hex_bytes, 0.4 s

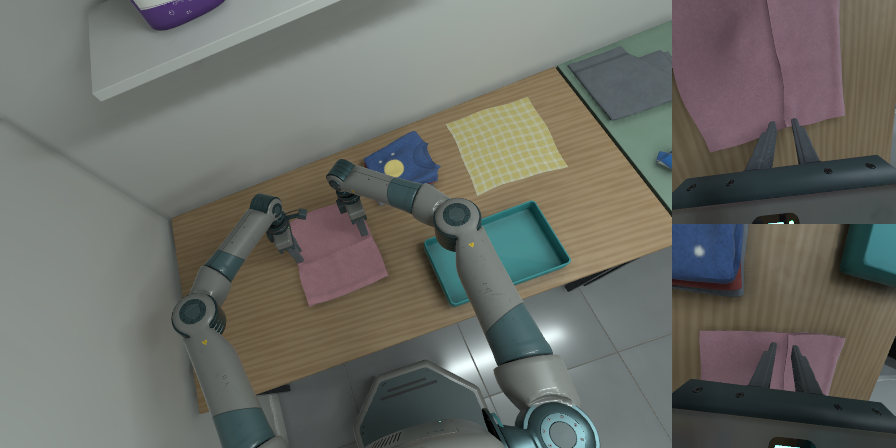R -146 1145 444, 7 97 -24, 29 -25 -92, 28. L -361 1144 367, 7 97 -23, 29 -25 -92, 28. Base. Camera 1207, -19 91 37, 98 20 0

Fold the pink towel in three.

7FF8157F7800800800C867FF8167F480B8017FCC75915800801
